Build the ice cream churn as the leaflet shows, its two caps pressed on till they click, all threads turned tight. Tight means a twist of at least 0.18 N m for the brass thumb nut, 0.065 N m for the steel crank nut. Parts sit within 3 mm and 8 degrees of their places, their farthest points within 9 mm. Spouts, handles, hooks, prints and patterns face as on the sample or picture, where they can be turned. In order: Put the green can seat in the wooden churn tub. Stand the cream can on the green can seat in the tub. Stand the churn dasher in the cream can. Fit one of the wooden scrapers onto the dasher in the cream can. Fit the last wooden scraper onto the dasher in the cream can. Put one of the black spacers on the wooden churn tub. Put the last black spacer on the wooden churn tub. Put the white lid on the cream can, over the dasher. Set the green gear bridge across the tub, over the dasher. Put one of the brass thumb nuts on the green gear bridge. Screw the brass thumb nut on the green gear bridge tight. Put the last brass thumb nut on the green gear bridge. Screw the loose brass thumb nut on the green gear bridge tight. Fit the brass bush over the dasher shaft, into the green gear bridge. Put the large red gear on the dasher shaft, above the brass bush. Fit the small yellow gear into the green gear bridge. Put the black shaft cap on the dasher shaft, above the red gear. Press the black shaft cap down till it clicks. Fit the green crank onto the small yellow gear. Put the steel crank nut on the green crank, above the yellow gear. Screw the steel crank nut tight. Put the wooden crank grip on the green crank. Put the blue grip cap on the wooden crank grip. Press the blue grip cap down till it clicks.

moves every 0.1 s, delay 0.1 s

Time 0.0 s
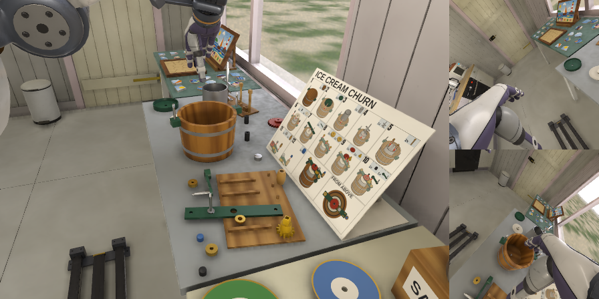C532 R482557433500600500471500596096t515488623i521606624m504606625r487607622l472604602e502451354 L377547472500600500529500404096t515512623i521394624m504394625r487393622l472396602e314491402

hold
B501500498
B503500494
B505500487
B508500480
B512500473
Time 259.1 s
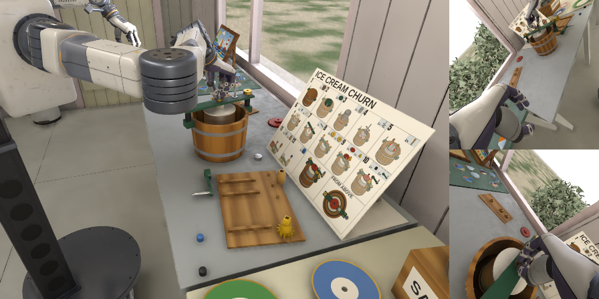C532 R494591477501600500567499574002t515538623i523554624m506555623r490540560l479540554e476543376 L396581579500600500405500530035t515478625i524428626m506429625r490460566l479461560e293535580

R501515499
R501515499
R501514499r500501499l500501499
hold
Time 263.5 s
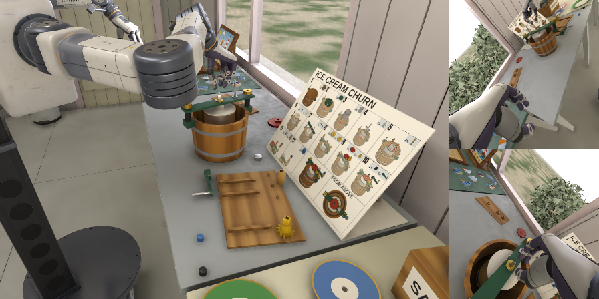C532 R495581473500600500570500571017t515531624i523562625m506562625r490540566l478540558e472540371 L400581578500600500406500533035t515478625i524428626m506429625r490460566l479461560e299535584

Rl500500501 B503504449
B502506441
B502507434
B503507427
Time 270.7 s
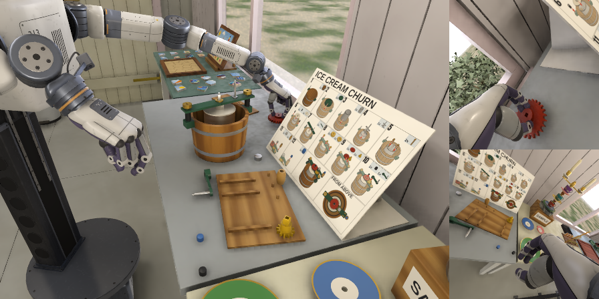C532 R454581366500600500599500489017t515531624i523562625m506562625r490540566l478539559e361540320 L553630525500600500402500522023t514472624i524435626m507434625r490458556l478458552e453556546

L491484509500502500500
L482473515499504500500
L473466515499506500500
L461458510499508500500
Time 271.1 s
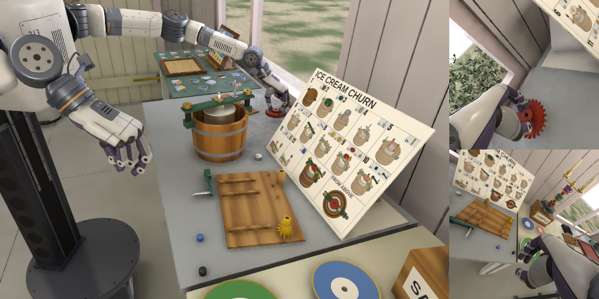C532 R454581366500600500599500489017t515531624i523562625m506562625r490540566l478539559e361540320 L547622530500600500403500526023t514472624i524435626m507434625r490457556l478459551e448550558

L453454501499510500500e467466552
L447454488499510500500e465468545
L445457476499511501500e470473534
L445461465500511501500
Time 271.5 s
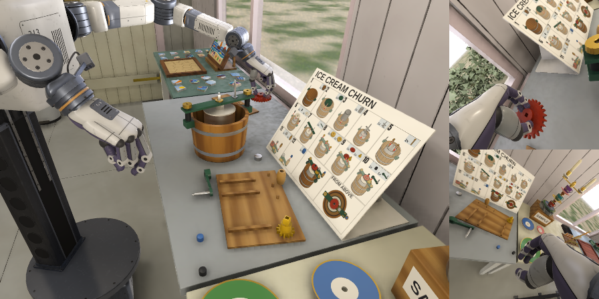C532 R454581366500600500599500489017t515531624i523562625m506562625r490540566l478539559e361540320 L529605527501600499407501538023t514472624i524435626m507434625r490457556l478459551e436538575

L447464460500511501500
L447466457499510501500
L448466457499510501500
L448466456499511501500
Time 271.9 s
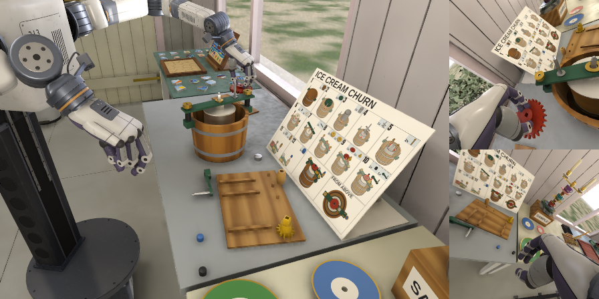C532 R454581366500600500599500489017t515531624i523562625m506562625r490540566l478539559e361540320 L511594514501600498412501548023t514472624i524435626m507434625r490457556l478459551e430534581

L449466455499511501500e495487502
L454469452499511501500e501484497
L462472448499510501500e511484488
L484484446500510501500t503488497m499505498e524486476
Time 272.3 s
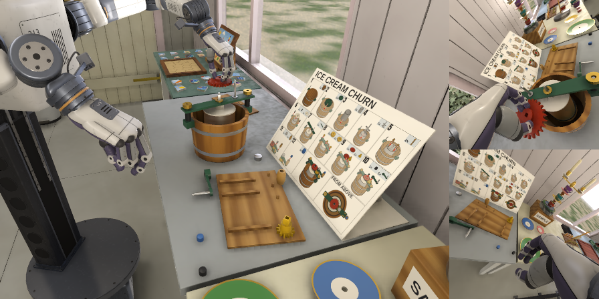C532 R453581366500600500599500489017t515531624i523562625m506562625r490540566l478539559e361540320 L491580495500600497421502561023t514472624i524435626m507434625r490457556l478459551e428528581

L505495449500508501500e532490467
L516505460500506500500
L515509474499504500500
L508507488
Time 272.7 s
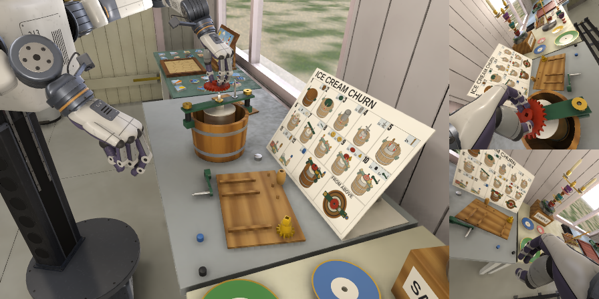C532 R454582365500600500599500489017t515531624i523562625m506562625r490540566l478539559e361540320 L494581478499600498427501568023t515472624i524435626m506434625r490457556l478459551e439525570

hold
hold
hold
hold
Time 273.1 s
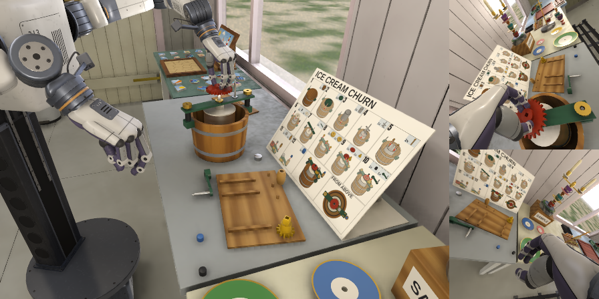C532 R454581366500600500599500489017t515531624i523562625m506562625r490540566l478539559e361540320 L494581478499600497427502568023t515472624i524435626m506434625r490457556l478459551e439526569

L501500500500502501500
L501501500500504501500
L501504500
L500508500
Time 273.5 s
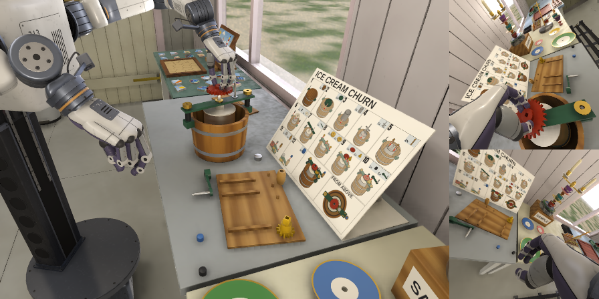C532 R454581366500600500599500489017t515531624i523562625m506562625r490540566l478539559e361540320 L495582478498600497429501571023t515472624i524435626m506434625r490457556l478459551e440527569

L500510500
L500510500
hold
Lt500488497m500504499
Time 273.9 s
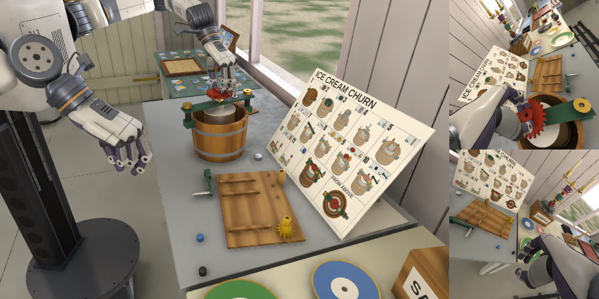C532 R454581366500600500599500489017t515531624i523562625m506562625r490540566l478539559e361540320 L495584477499600497430501571023t516472624i524435626m506434625r490457556l478459551e440528569

L500504501
hold
hold
L501504501501495501500
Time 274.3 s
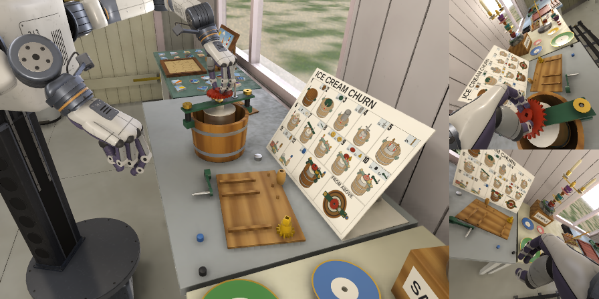C532 R453581366500600500599500489017t515531624i523562625m506562625r490540566l478539559e361540320 L495584477499600497430501571023t515472624i524435626m506434625r490457556l478459551e440528569

L501504501501491501500
L500504501501487500500
L499504501500488500500
L499504500500496500500e500496499
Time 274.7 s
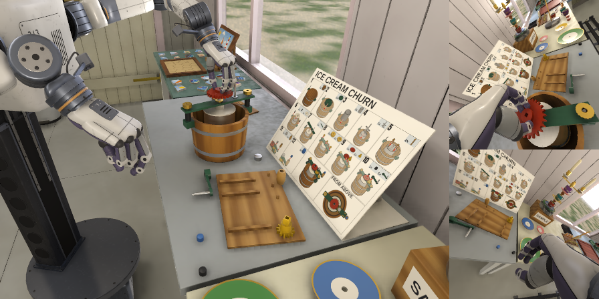C532 R453581366500600500599500489017t515531624i523562625m506562625r490540566l478539559e361540320 L495584478499600497421501561023t514472624i524435626m506434625r490457556l478459551e440527569

L500504500500505501500
L501504500501511500500
L501504500500513500500
L501504501500514500500
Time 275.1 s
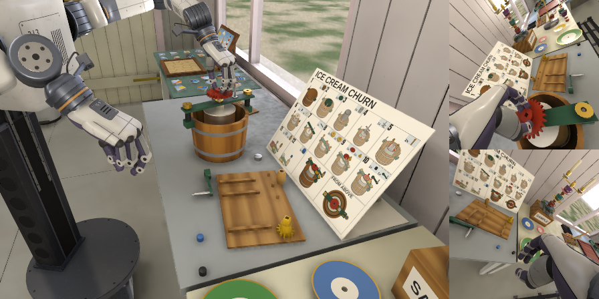C532 R453581366500600500599500489017t515531624i523562625m506562625r490540566l478539559e361540320 L495584477499600497427501568023t514472624i524435626m506434625r490457556l478459551e440527569

L501504502500514501500
L500504502501514501500
L500504501501512500500
L500504500500504500500
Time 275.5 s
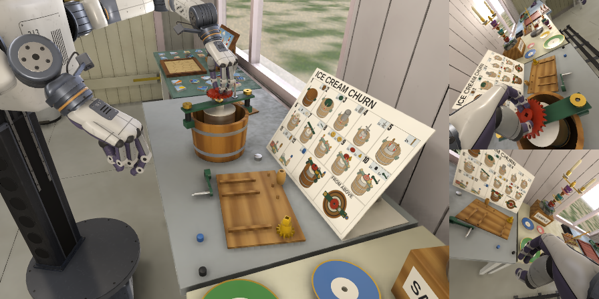C532 R453581366500600500599500489017t515531624i523562625m506562625r490540566l478539559e361540320 L495584478498600498440501580023t515472624i524435626m506434625r490457556l478459551e440529569

L500504500500494500500
L500504500500488501500
L500504501500488500500
L501504501500492500500
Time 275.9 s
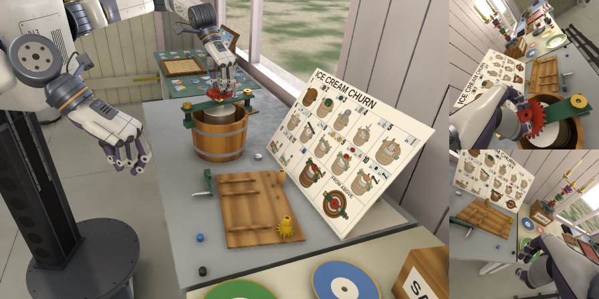C532 R453581366500600500599500489017t515531624i523562625m506562625r490540566l478539559e361540320 L495584477498600497432501574023t514472624i524435626m506434625r490457556l478459551e440528569

L501504501500496500500t503488498i499508498
hold
hold
hold
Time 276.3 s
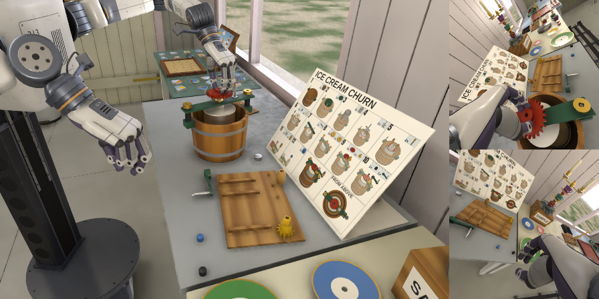C532 R453581366500600500599500489017t515531624i523562625m506562625r490540566l478539559e361540320 L495584477499600497430501571023t515472625i524435626m506434625r490457556l478459551e440528569

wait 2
L500496501e500494498
L500489501
L500488500
hold
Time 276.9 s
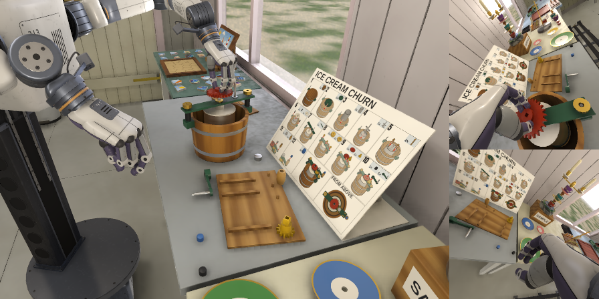C532 R454581366500600500599500489017t515531624i523562625m506562625r490540566l478539559e361540320 L495582478498600497430501571023t515473625i525435626m506434625r490457556l478459551e440526569

L499498500
hold
hold
L500500500501498501500
